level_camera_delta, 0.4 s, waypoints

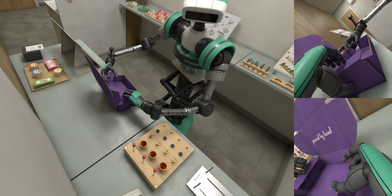R -172 683 796, 59 28 -76, -79 -1 -62, 36, tips 17 11 125, 16 81 125, 6 43 73, -10 40 65, -22 39 59. L -31 688 621, -53 75 40, 48 65 -59, 53, tips 15 -11 124, 21 -78 125, 4 -81 125, -13 -83 121, -27 -84 110. Base. Camera 1574, 8 73 68, 99 -11 0

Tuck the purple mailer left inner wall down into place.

R500499500500500500521t496483498i499508500m500500501r500500500l500500500 L500501500500500500501t500500500i500497500m500500500r500500500l500500500 B500500500
